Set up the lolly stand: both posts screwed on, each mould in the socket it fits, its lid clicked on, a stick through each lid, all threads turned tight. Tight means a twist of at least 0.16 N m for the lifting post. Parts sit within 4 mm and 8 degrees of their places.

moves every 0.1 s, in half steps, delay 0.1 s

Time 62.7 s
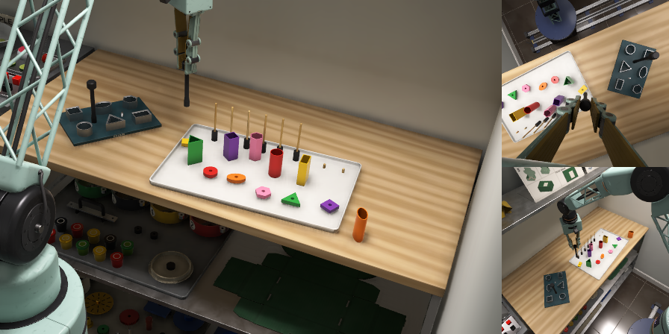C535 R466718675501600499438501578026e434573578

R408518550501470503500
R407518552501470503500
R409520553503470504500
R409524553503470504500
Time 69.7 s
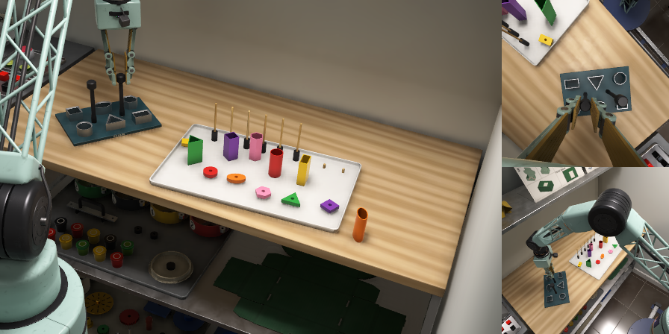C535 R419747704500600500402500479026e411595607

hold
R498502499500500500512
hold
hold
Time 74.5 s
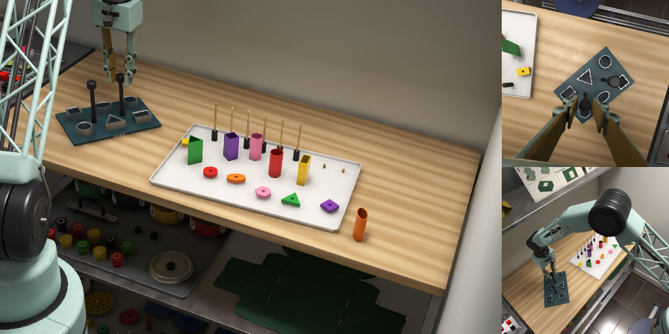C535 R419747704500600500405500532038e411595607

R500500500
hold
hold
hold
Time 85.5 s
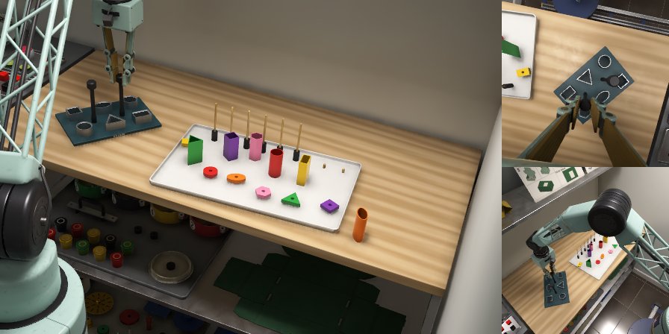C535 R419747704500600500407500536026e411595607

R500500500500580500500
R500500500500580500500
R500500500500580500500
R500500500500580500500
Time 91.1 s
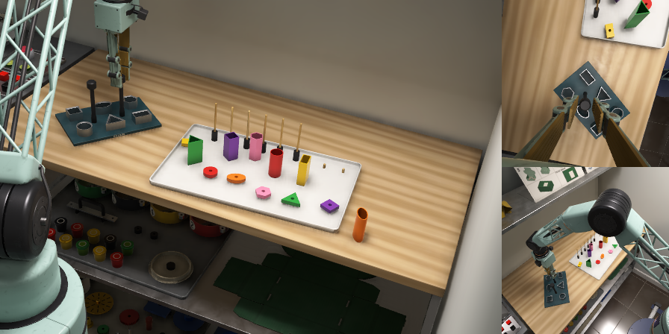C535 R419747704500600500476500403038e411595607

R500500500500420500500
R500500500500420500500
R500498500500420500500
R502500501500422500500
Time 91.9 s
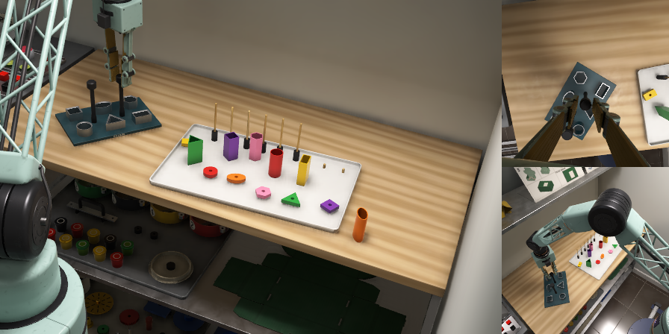C535 R419747704500600500583500445038e411595607

R500500500500420500500
R500500500500420500500
R500500500500420500500
R500500500500420500500
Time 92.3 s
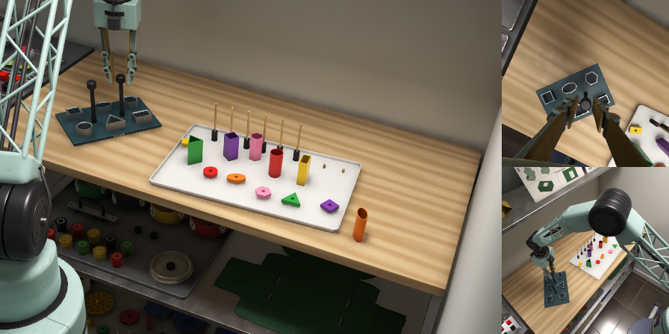C535 R419747704500600500600500503038e411595607

R500500500500422500500
R500500500500422500500
R500500500500420500500
R500500500500420500500
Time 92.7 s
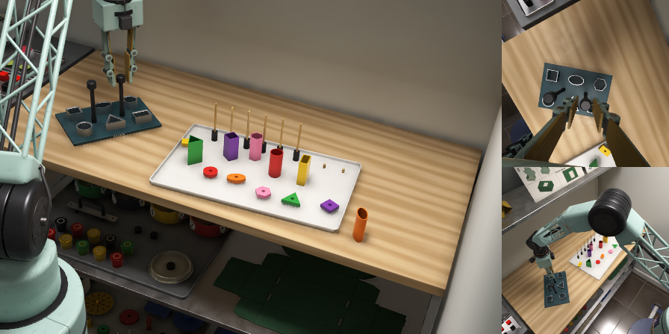C535 R419747704500600500580500560038e411595607

R500500500500420500500
R500500500500420500500
R500500500500420500500
R500500500500420500500
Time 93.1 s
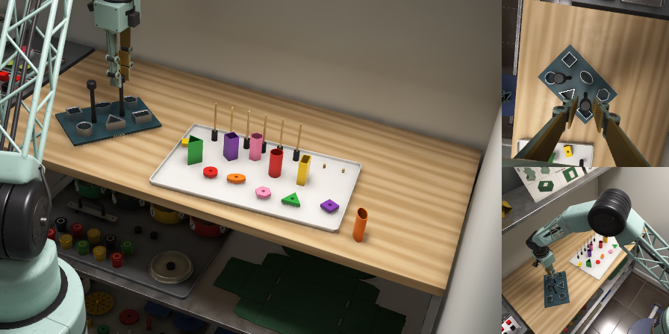C535 R419747704500600500531500595038e411595607

R500500500500420500500
R500500500500420500500
R500500500500420500500
R500500500502422501500
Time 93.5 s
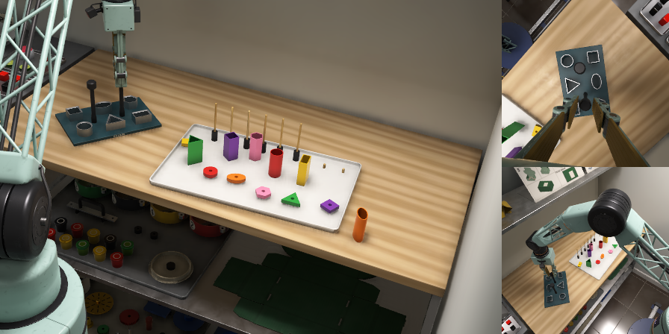C535 R419747704500600500470500595038e411595607

R500500500502422501500
R500500500500420500500
R500500500500420500500
R500500500500430500500
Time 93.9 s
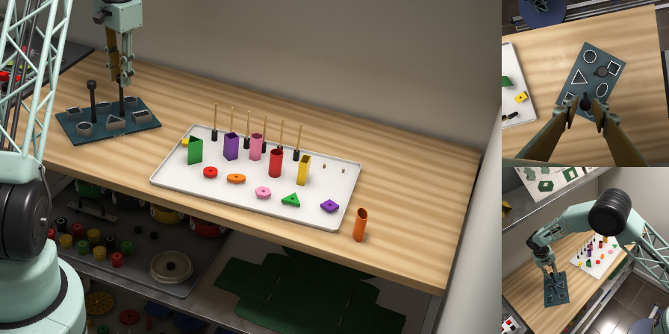C535 R419747704500600500421500561038e411595607

R500500500500460500500
hold
hold
R500500500500502500462
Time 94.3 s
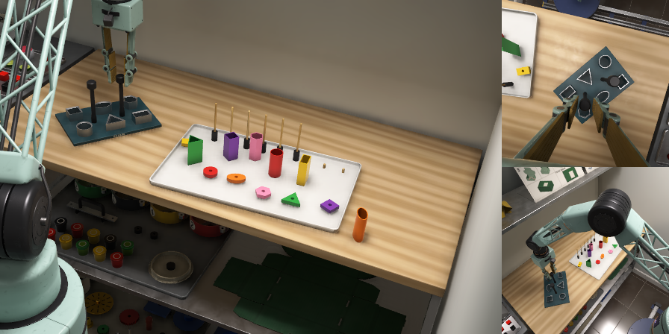C535 R419747704500600500405500532038e411595607

hold
hold
hold
hold
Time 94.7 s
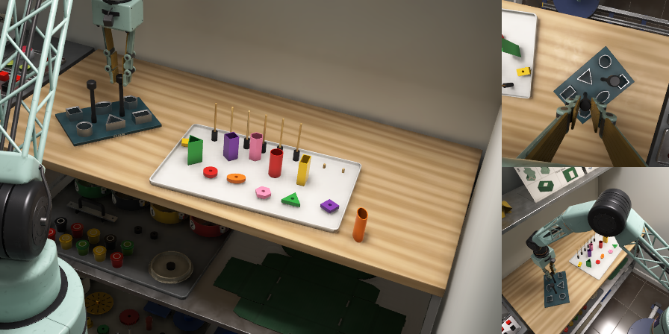C535 R419747704500600500405500533026e411595607

hold
R500500500500510500500
R500500500500540500500
R500500500500568500500
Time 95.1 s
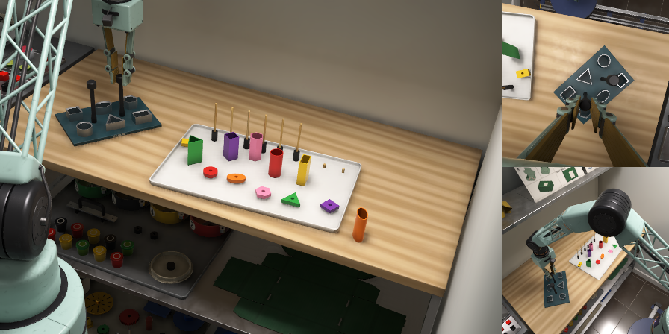C535 R419747704500600500408500539026e411595607

R500500500500580500500
R500498500500580500500
R500498500500580500500
R500498500500580500500
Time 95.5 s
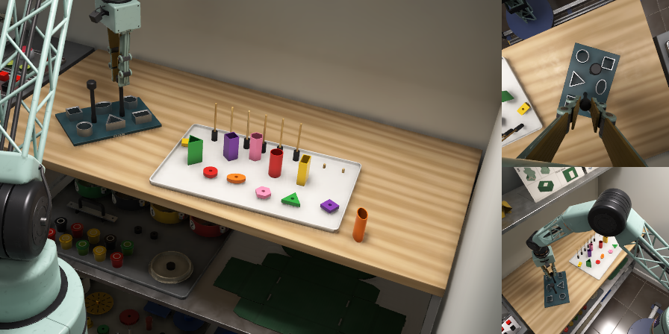C535 R419747704500600500446500584026e411595607

R500498500500580500500
R500498500500580500500
R500498500500580500500
R500498500500580500500
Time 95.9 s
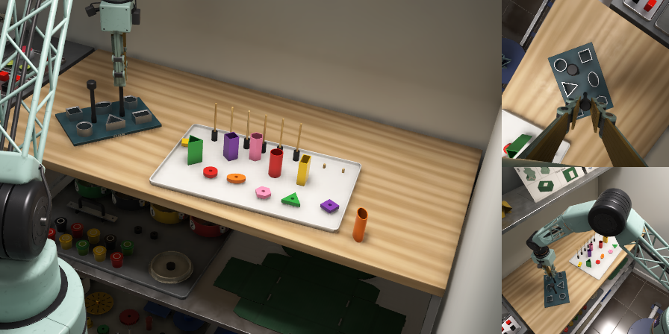C535 R419747704500600500505500600026e411595607

R500498500500580500500
R500498500500580500500
R500498500500580500500
R500498500500580500500
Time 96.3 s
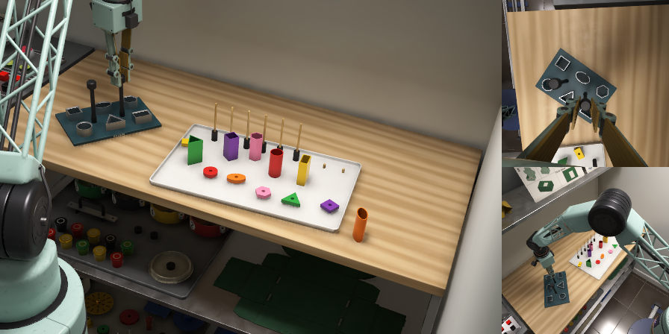C535 R419747704500600500567500574026e411595607

R500498500500580500500
R498498499500580500500
R498498499500580500500
R500498500499578502500
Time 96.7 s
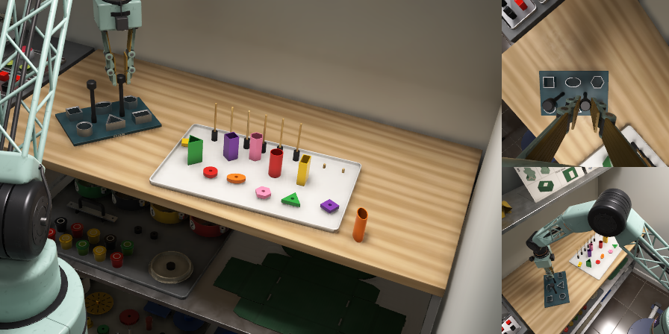C535 R419747704500600500596500529026e411595607

R500498500499580502500
R499498497500580500500
R498498499500580500500
R498498499499580502500
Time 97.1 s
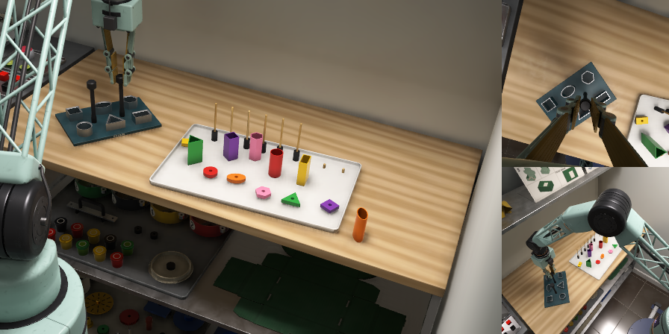C535 R419747704500600500595500469026e411595607

R498498499499580502500
R499498497500580500500
R498498499500580500500
R498498499499580502500
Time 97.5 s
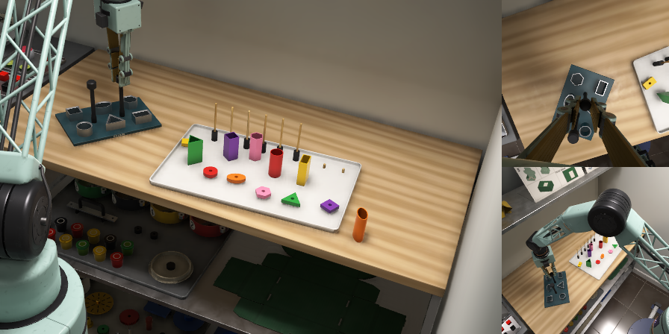C535 R419747704500600500560500420026e411595607

R498498499499580502500
R498498499500580500500
R498498499500580500500
R498498499500580500500
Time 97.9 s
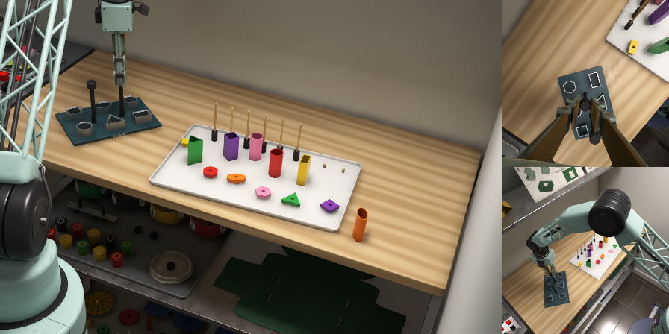C535 R419747704500600500503500400026e411595607

R498498499502580501500
R498498499502580501500
R498498499500580500500
R498498499500580500500
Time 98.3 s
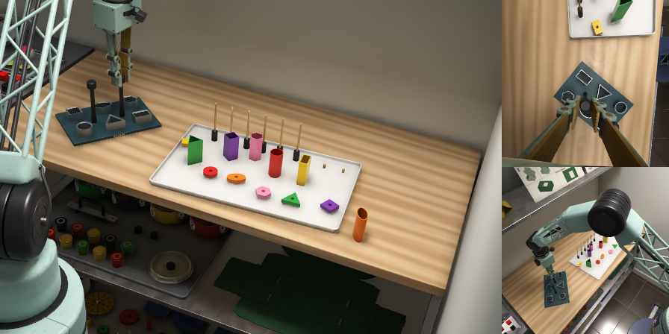C535 R419747704500600500445500417026e411595607

R498498499502580501500
R498498499500580500500
R498496499500580500500
R498496499500564500500
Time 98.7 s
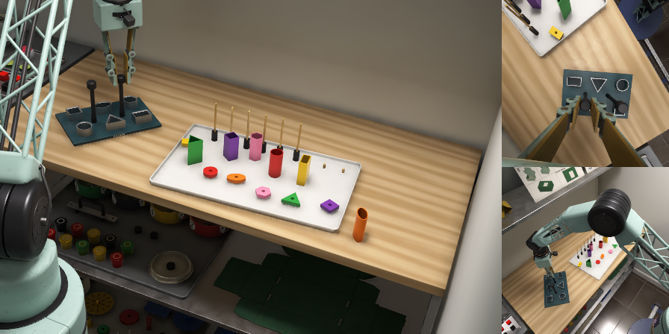C535 R419747704500600500407500464026e411595607

R500496500500532500500
hold
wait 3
R498496499500500500512
hold
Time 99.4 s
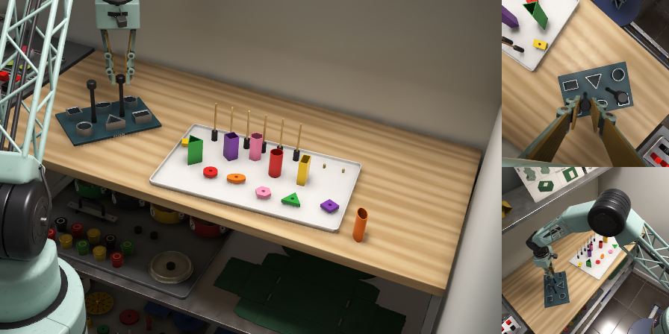C535 R419747704500600500401500485026e411595607

hold
R500498500
hold
hold
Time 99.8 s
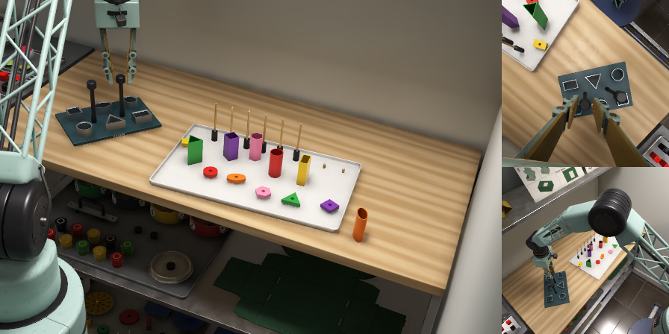C535 R419747704500600500401500485038e411595607

R500500500500486500500
R500500500500452500500
R500500500500426500500
R500500500500420500500
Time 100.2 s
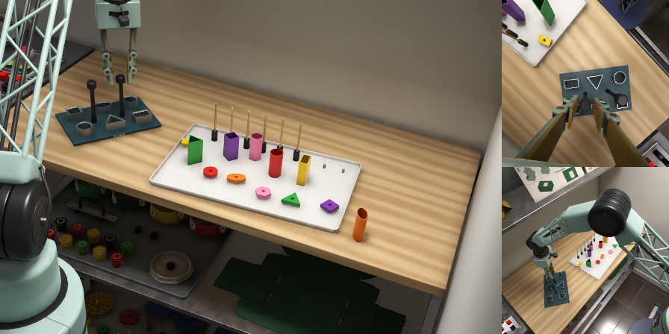C535 R419747704500600500405500469038e411595607

R500500500500420500500
R500500500500418500500
R500500500500418500500
R500500500500420500500
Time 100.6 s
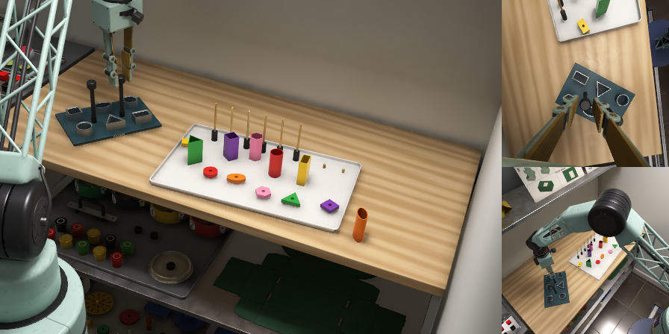C535 R419747704500600500441500419038e411595607

R500500500500420500500
R500500500500420500500
R500500500500418500500
R500500500500418500500
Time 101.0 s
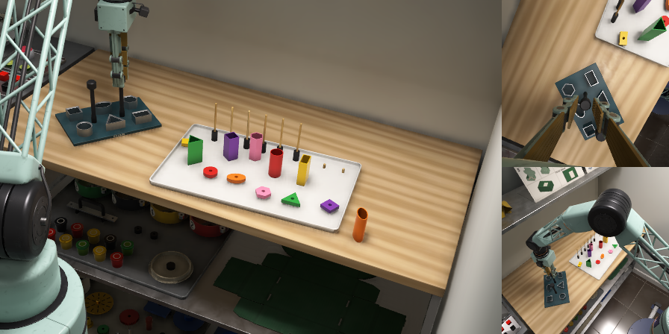C535 R419747704500600500499500400038e411595607

R500500500500420500500
R500500500500420500500
R500500500500420500500
R500500500500434500500
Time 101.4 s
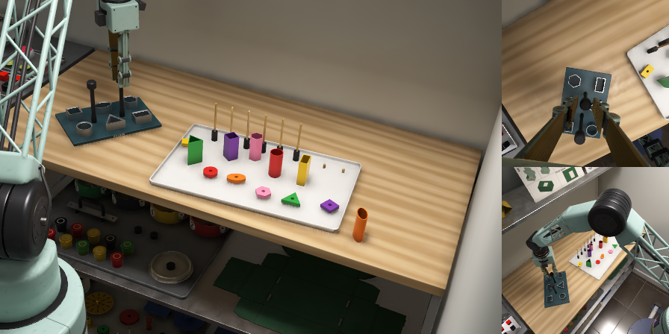C535 R419747704500600500557500418038e411595607

R500500500500466500500
hold
hold
R500500500500502500462
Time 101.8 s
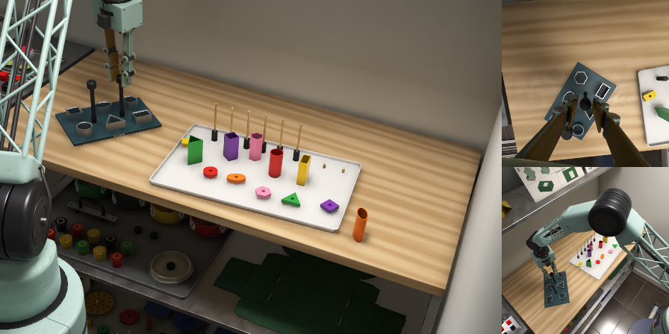C535 R419747704500600500580500439038e411595607

hold
hold
hold
hold
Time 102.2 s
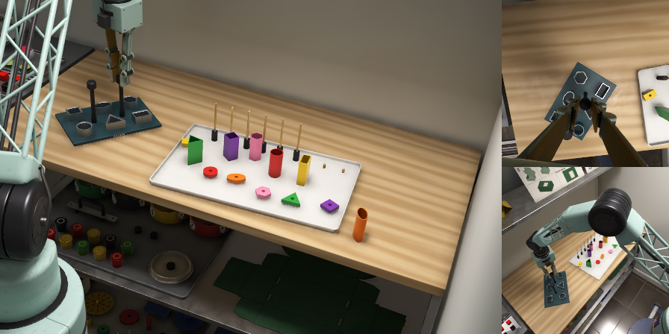C535 R419747704500600500579500439026e411595607

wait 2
R500504500
R500506500500516500500
R500506500500548500500
R500506500500572500500
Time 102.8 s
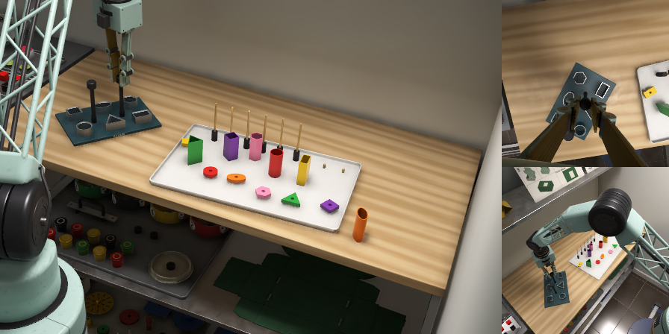C535 R419747704500600500573500432026e411595607

R500506500500582500500
R500506500500582500500
R500506500500582500500
R500506500500582500500
